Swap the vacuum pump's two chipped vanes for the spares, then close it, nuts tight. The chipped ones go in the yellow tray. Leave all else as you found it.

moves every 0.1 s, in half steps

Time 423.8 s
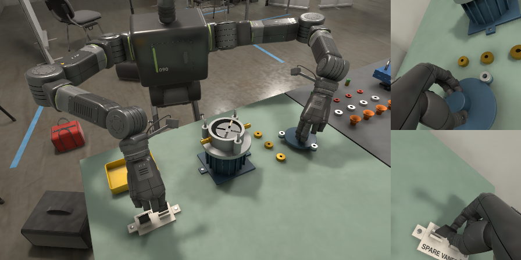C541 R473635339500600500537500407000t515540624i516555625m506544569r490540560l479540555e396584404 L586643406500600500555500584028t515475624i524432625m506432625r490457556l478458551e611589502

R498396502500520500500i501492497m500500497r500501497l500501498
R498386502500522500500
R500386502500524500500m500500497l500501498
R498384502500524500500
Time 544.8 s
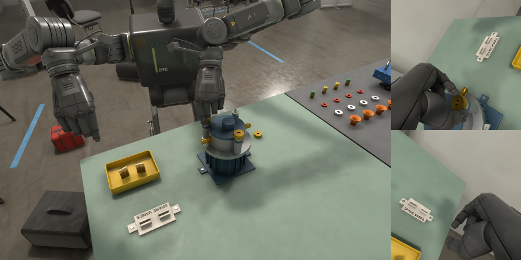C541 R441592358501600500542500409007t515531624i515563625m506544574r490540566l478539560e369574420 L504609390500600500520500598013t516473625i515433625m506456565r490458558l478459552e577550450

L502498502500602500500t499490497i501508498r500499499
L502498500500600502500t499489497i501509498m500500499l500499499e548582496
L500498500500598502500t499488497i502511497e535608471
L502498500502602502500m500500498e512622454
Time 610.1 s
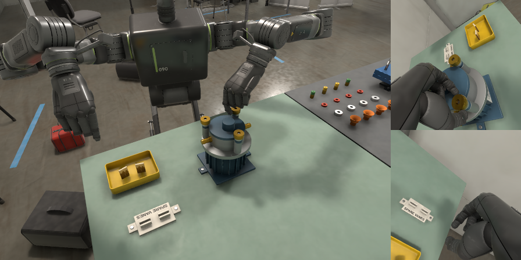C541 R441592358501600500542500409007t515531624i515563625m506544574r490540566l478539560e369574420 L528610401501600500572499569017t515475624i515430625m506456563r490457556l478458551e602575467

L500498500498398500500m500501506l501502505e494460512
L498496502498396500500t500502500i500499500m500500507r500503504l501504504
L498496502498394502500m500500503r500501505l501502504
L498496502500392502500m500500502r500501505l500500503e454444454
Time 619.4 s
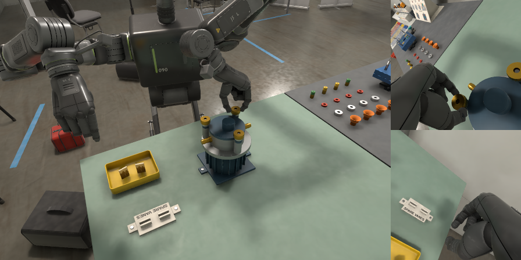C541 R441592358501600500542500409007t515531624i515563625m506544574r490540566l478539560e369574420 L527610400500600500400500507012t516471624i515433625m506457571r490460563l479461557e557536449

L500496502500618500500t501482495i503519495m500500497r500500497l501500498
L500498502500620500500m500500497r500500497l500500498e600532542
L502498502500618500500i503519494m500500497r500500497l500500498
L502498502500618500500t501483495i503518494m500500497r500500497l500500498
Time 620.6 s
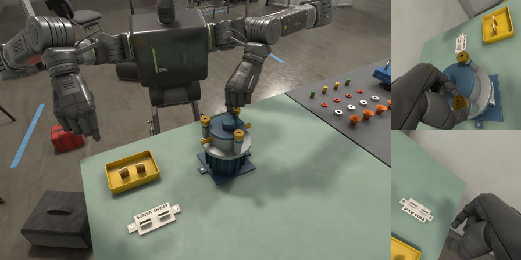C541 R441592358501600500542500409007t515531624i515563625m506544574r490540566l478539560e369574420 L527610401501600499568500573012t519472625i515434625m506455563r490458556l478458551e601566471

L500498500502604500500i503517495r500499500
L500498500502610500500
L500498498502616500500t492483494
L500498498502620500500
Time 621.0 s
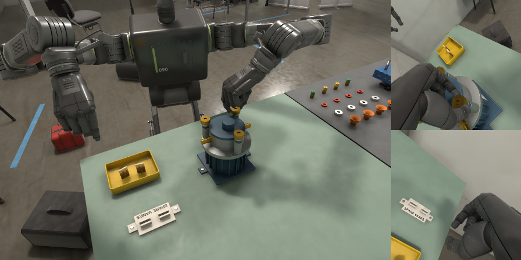C541 R441592358501600500542500409007t515531624i515563625m506544574r490540566l478539560e369574420 L527610401501600499598499518009t524469624i515434625m506455563r490457556l478458551e599577461

L500498498502620500500t488484494i503518494
L498498502500470500500t486485495e513496523
hold
L500496502
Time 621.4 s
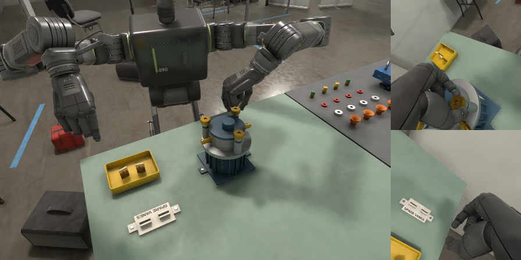C541 R441592358501600500542500409007t515531624i515563625m506544574r490540566l478539560e370574419 L528610402501600498600499510010t516470624i516434625m506455563r490457556l478458551e598578459

L500498496500482502500
hold
L498498492500506500500
L498498494500526500500t497483494
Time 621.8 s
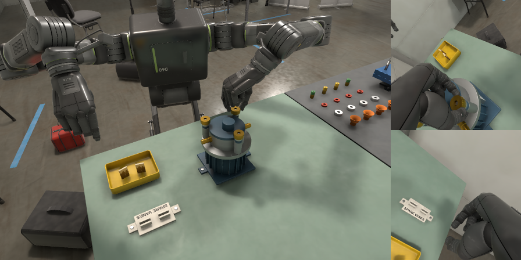C541 R441592358501600500542500409007t515531624i515563625m506544574r490540566l478539560e369574420 L528610402501600498600499509011t515471624i516435625m506455563r490457556l478458551e599578460

L498498494502544500500
L498498494502550498500
L498498494502542498500e475496465
L498498496500526500500
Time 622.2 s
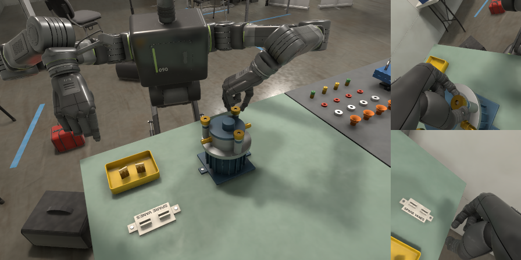C541 R441592358501600500542500409007t515531624i515563625m506544574r490540566l478539560e369574419 L528610401501600499598499479010t519470624i515434625m506455563r490457556l478458551e595579454

L498498498500510500500
Lt490484494
hold
L500498502500500500500
hold
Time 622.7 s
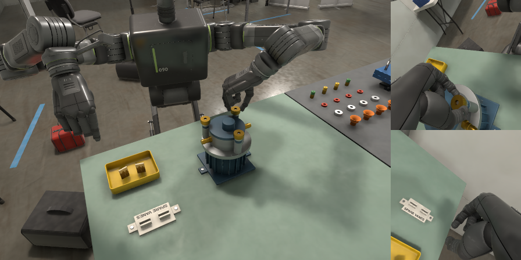C541 R441592358501600500542500409007t515531624i515563625m506544574r490540566l478539560e369574420 L528610401500600498598499478010t519470624i515434625m506455563r490457556l478458551e595578453

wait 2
Lt493486495
L498498498t495493498i502509498
L496498496502502498500t500501500i500499500
hold
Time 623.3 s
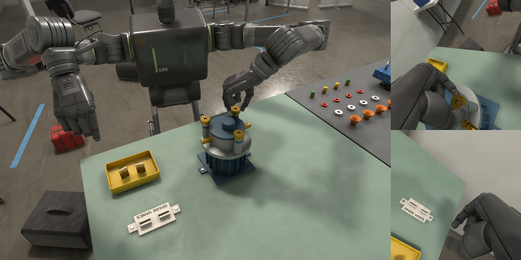C541 R441592358501600500542500409007t515531624i515563625m506544574r490540566l478539560e369574420 L528610401500600497598499478011t520470624i515433625m506455563r490457556l478458551e595578453

Lt499501500i500499500
L496498502t499501500i500499500
Lt499502500i500497500
Lt497510500i500491500m500501505r500501504l500501501
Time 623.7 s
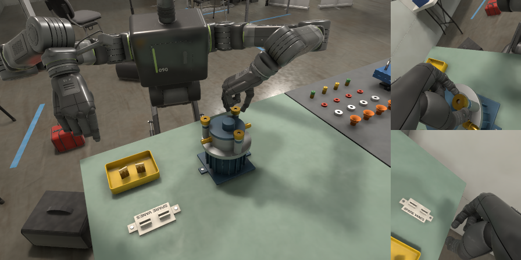C541 R441592358501600500542500409007t515531624i515563625m506544574r490540566l478539560e369574420 L528610400501600498597499477016t519474624i515430625m506455563r490457556l478458551e594578453

Lt496518500i500487500m500501506l501502505
Lt496517500i500488500m500500506r500503504l500501504
Lt498509500m500500506r500501505l500501503
Lt499502500m500500505r500501505l501502503
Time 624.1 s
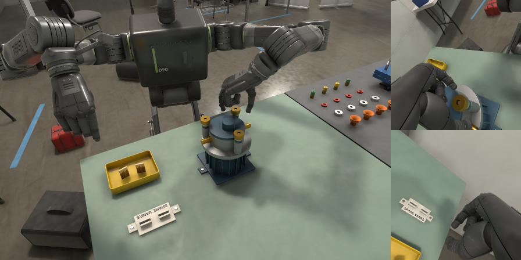C541 R441592358501600500542500409007t515531624i515563625m506544574r490540566l478539560e369574420 L527610401501600498597499477039t516490624i515417626m506456569r490460561l478460555e594578453

Lm500500504r500499503l501501503
L500494502r500500502
L500488502l500500501
L500468502l500500501
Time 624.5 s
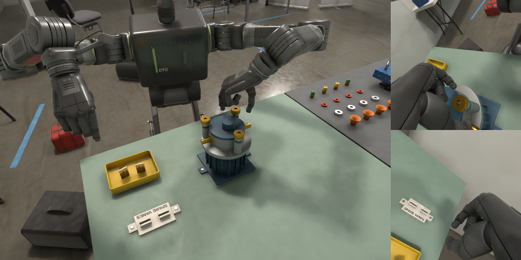C541 R441592358501600500542500409007t515531624i515563625m506544574r490540566l478539560e369574420 L527609401501600498597499477040t515491624i515416626m506456574r490460565l479461558e594578452

L502440504l500500501
L514422505500480500500
L530420507500452500500e520466541
L552434510500420500500e539472576
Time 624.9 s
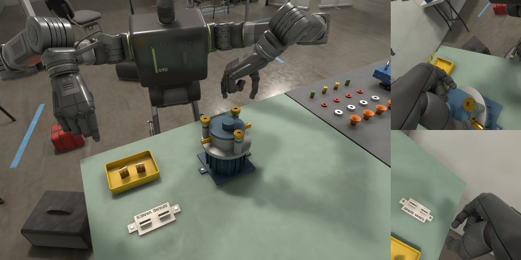C541 R441592358501600500542500409007t515531624i515563625m506544574r490540566l478539560e369574420 L530597401501600499600499491040t515491624i515416626m506456574r490460566l478461559e595573455

L568446513498396502500e548476600
L580462513498382502500
L580462511498378502500
L576466511498382502500
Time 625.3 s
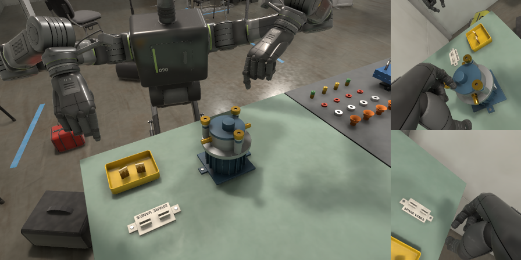C541 R441592358501600500542500409007t515531624i515563625m506544574r490540566l478539560e369574420 L545588403501600499579499562040t515491624i515416626m506456574r490460566l478461559e604570475

L568468511498392502500
L548476508500422500500e507488538
L524486503500460500500
hold
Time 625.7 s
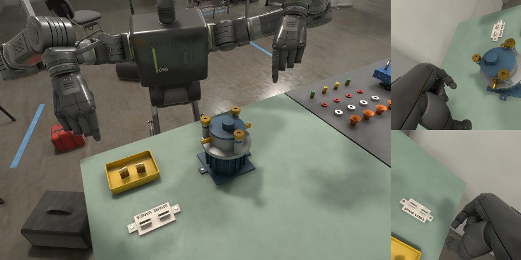C541 R441592358501600500542500409007t515531624i515563625m506544574r490540566l478539560e369574420 L555583404501600499535501594040t515491624i515416626m506456574r490460566l478461559e606568484

hold
hold
L498498504
hold
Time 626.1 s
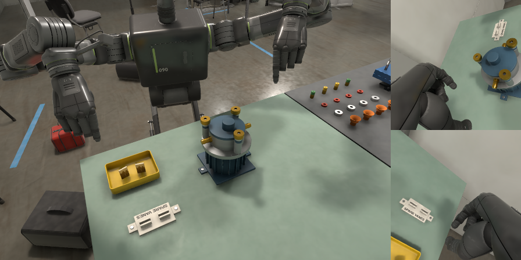C541 R441592358501600500542500409007t515531624i515563625m506544574r490540566l478539560e369574420 L555583404501600499534501594040t515491624i515416626m506456574r490460566l478461559e606568484

hold
hold
hold
hold
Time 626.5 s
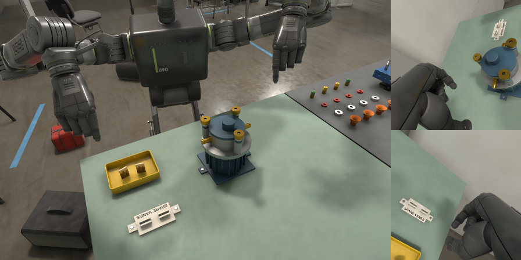C541 R441592358501600500542500409007t515531624i515563625m506544574r490540566l478539560e369574420 L555583404501600499535501594040t515491624i515416626m506456574r490460566l478461559e606568484

hold
hold
hold
hold
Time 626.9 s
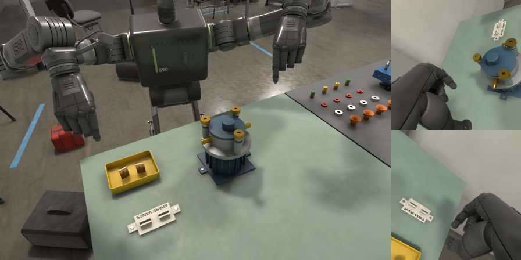C541 R441592358501600500542500409007t515531624i515563625m506544574r490540566l478539560e369574420 L555583404501600499535501594040t515491624i515416626m506456574r490460566l478461559e606568484

done
